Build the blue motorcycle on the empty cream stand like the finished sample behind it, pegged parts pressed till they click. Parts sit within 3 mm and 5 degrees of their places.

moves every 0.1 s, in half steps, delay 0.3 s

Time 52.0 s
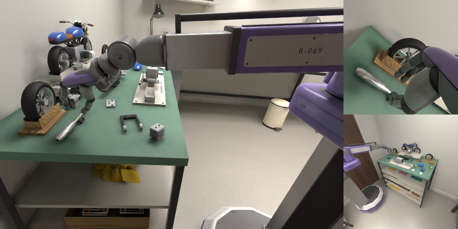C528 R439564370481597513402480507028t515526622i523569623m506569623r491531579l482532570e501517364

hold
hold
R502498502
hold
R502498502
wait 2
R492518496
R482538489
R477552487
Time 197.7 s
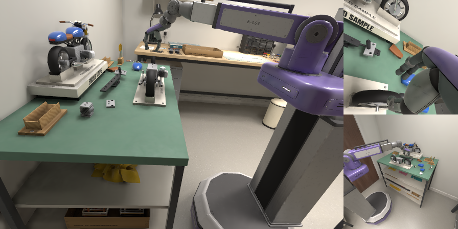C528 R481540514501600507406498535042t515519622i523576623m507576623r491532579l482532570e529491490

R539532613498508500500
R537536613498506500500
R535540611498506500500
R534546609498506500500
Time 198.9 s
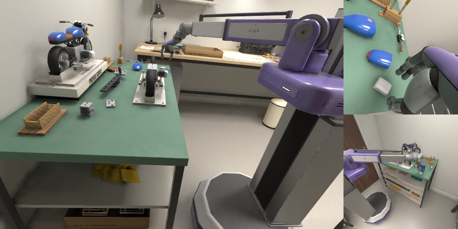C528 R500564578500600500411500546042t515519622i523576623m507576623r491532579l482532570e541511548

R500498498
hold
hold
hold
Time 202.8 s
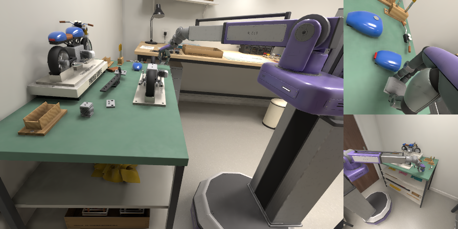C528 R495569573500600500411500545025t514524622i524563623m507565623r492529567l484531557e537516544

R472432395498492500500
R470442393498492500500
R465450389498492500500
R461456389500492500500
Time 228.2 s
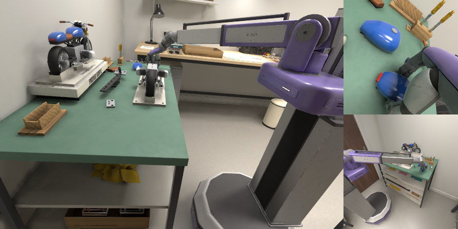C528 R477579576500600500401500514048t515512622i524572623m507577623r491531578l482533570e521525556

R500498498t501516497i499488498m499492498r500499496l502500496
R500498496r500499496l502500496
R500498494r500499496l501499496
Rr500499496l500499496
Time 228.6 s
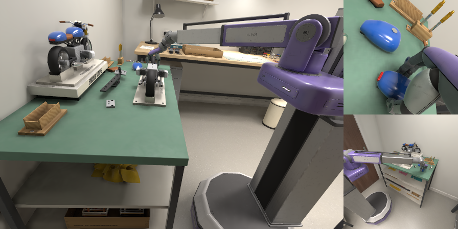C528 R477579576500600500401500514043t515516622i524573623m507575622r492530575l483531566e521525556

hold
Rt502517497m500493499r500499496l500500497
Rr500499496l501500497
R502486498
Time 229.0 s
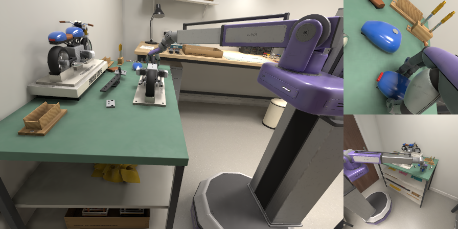C528 R477579575500600500401500514043t515515622i524572623m506575622r492529570l483530560e521525556

R500468494r500500496
R493450478
R482438453500498500500
R475434427
R468434407500498500500
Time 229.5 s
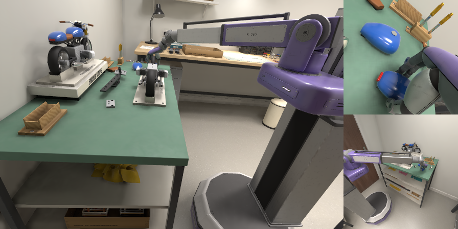C528 R477577575500600500401500514043t515515622i524572623m506574623r492528567l484530557e521523555

R466438397500498500500
R466446393
R465452389500498500500
R465458385
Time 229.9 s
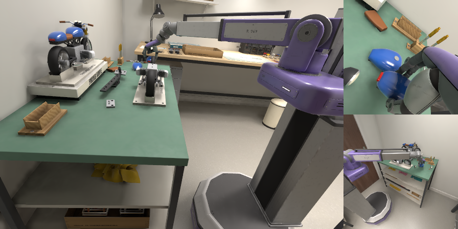C528 R472564561500600500401500513043t515515622i524572623m506574623r492528566l484530557e517511543

R465464383498498500500
R465472383498498500500
R465478383
R467482381500496502500
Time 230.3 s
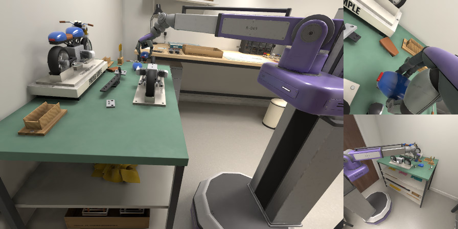C528 R465554539500600501401500512043t515515622i524572623m506574623r492528566l484530557e512503523

R467486379
R467490381
R465496381498498500500
R467502381
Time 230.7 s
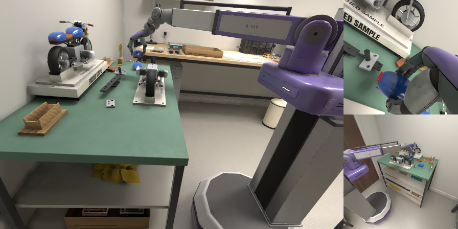C528 R457549514500600500401500510043t515515622i524572623m506574623r492528566l484530557e507499502

R467506379498498500500
R467510379
R467516383498496502500
R467522385
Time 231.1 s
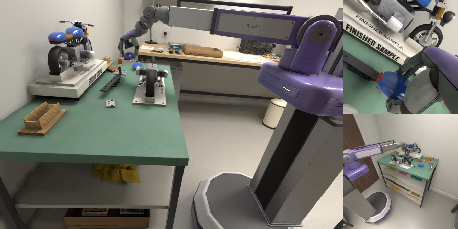C528 R450549489500600500400500509043t515515622i524572623m506574623r492528566l484530557e502498481

R465530385
R465538389500498500500
R470544401
R477544421498498502500
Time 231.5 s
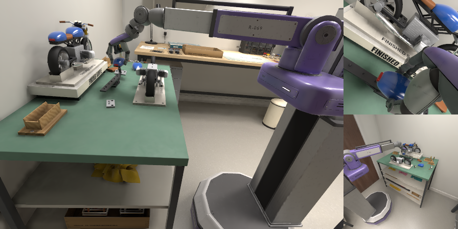C528 R444552465499600500400499507043t515515622i524572623m506574623r492528566l484530557e496502460

R486542447498498502500
R493538474
R500526494
R502512500
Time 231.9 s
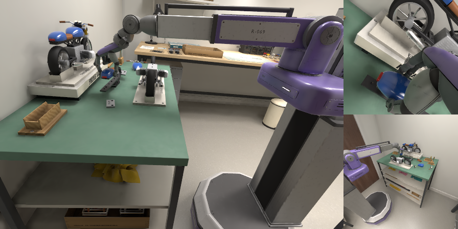C528 R437561444499600500400499506043t515515622i524572623m506574623r492528566l484530557e491509444

hold
hold
hold
hold
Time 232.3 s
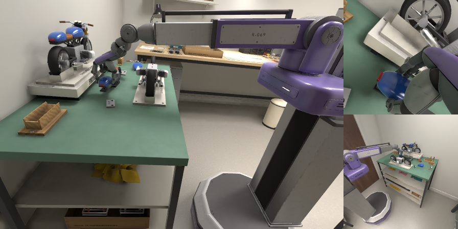C528 R436567440499600499400499505043t515515622i524572623m506574623r492528566l484530557e490514441

R502498504
hold
hold
R502496502
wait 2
R502502502502500502500
R504504502504500506500
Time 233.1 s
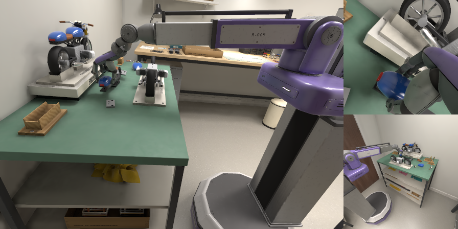C528 R436567441499600499400499505043t515515622i524572623m506574623r492528566l484530557e490514441

R504506502
R502506502502500502500t503517497i498489498m500492498r500501498
R500508502
R502508500
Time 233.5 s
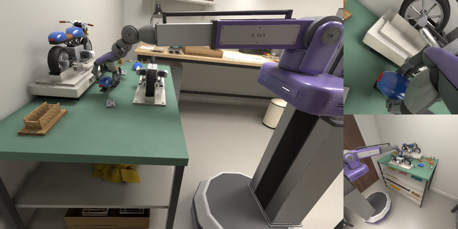C528 R436568441497600501400496505043t515515622i524572623m506574623r492528566l484530557e491515441

R502506500
R502504500
R502502500
hold
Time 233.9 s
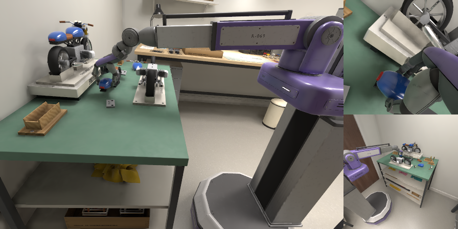C528 R436570441496600501400496505043t516515622i523572623m506574623r492529565l484531557e491517440

hold
Rt500513498i499492499m500495499
Rt500504500i500497500m500498500r500500499
Rt500499500i500501500m500501500r500500501
Rr499500500
Ri500501500m500501500r500500499
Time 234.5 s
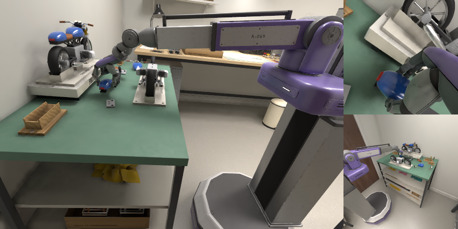C528 R436571441496600501400496505043t516515622i523572623m506574623r492529565l484531557e491518440

Rt500499500i500501500m500501500r500500499
Rt500497500i500503500m500503500
Rt500494500i500508500m500508500r500500503l500500502
Rt499496500i500509500m500507500r499501506l499501508
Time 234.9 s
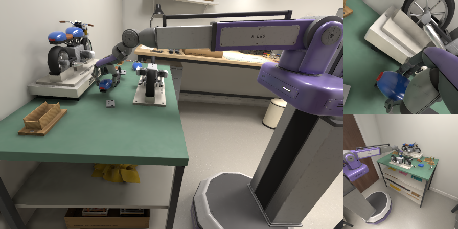C528 R436571441496600501400496505047t516513622i524574623m506576623r492529566l484530557e491518440

Rt499500500i500506500l499500507
R502496502t499503500m500501500
R502478502r500501503l500501507
R502460502500502500500t500503500i500501500m500498500r499502506l500502507
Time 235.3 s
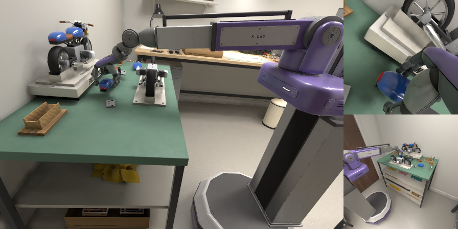C528 R436571441496600501400496505059t516508622i524582623m507583623r492529570l483531561e491518440

R502454502496508502500t500506500i500497500m500495500
R502458502494514506500t500508500i500494500m500492500
R502470504492522506500t500511500i500491500m500489500
R502482504490528504500i500491500m500495500
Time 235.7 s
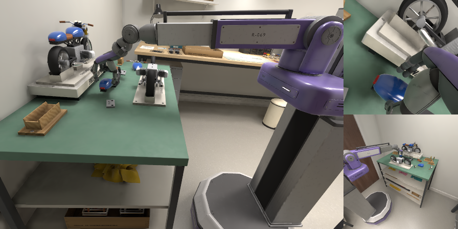C528 R436566441496600501400496506056t515512622i524583623m507582623r491531576l482531568e491514440

R502490502490532502500t500506500i500495500m500495500
R502492502490534500500t500500499i500497500m500499500
R500492500490536498500t500499499i500495499m500495499r500499499
R500490500490536498500t500500499i500498500m500499500
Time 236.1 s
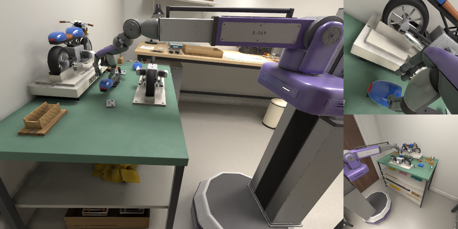C528 R436560442492600496403494523036t515522622i524573623m506573623r491532578l482532570e493510439

R502492500490536496500i500497500m500499500
R502494500490538496500t500507499i500496500m500498500r500499498l501500499
R500494500488538496500t501513497i499493499m500494498r501499496l501499496
R500494498488538494500t500501501i500501500m500501500r501500500l500500501
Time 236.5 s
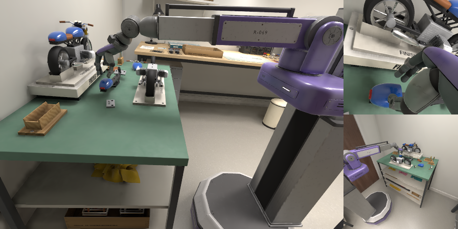C528 R436559441492599490412497548032t515523621i524570623m506569623r491531578l482532570e492509435

R502494498490540494500i500504500r500501501
R502496498490540492500m500504501l500501502
R502496498490538492500l500501502
R500496498492538492500
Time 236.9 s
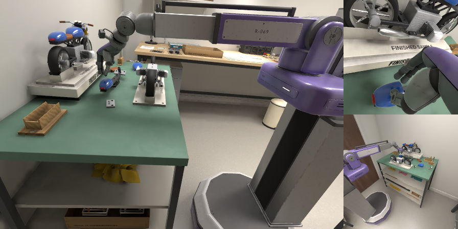C528 R436558441492598484429505570022t516530621i523566623m506567622r492531577l482532568e488507432

R502496496492540492500
R502496496492538490500
R502498496492538490500
R502498494494536488500
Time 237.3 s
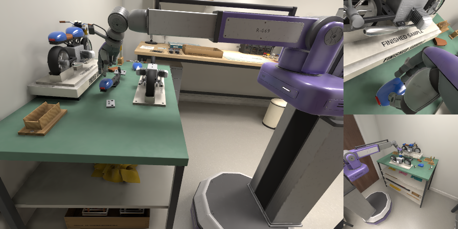C528 R436558440492598480452513586030t515525622i524570623m506570623r491532578l482532570e483505428

R502500494496536488500
R502502494497534486500
R504504494499532484500
R504506492503526484500
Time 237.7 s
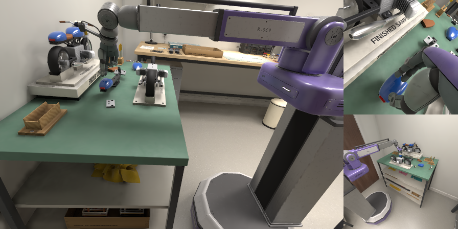C528 R436558439493597477478521595030t515525622i524570623m506570623r491532579l482532571e476503425

R504516494504516488500
R502524496504508494500
R502526492510502498500
R501524486518500499500
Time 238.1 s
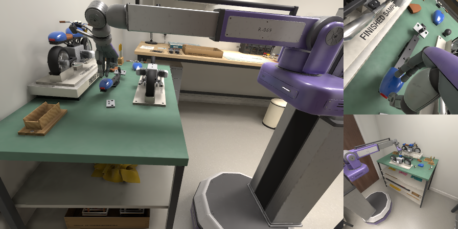C528 R437559437498598479501521598030t515525622i524570623m506570623r491532579l482532571e467503422

R501522484522500499500
R501522484520500499500
R502522488518500499500
R502522492514500499500
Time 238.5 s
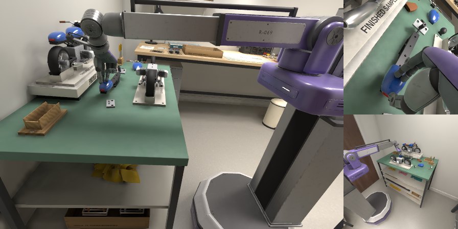C528 R437565435500599488503512599030t515525622i524570623m506570623r491532579l482532571e465509417

R502522498
R502524502502500500500
R502530502
R502534502m500502501
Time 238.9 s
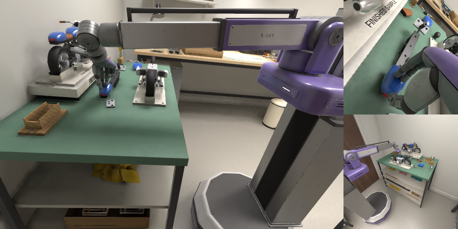C528 R437569433500600500503500600030t515525622i524570623m506569622r491532579l482532571e464516409

R502536502
Ri500503501
Rm500504502
hold
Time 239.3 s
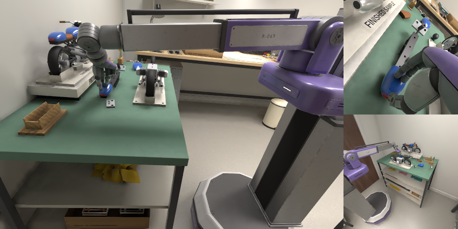C528 R437570434499600503503497600028t515525622i524568622m506568622r491532579l482532571e464517408

Ri500504501m500505502
R500528500i500505501
R500514500m500506502
R500502502490500496500
R502490506486500499500i501505500
